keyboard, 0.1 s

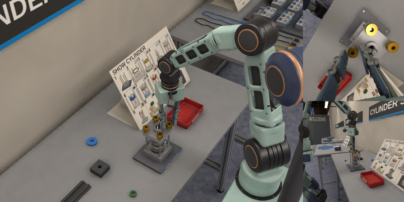R 58 1104 1093, 0 100 -1, -96 0 -30, 31. Camera 1289, -1 67 74, 100 1 0

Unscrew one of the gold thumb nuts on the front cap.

> e11 z7
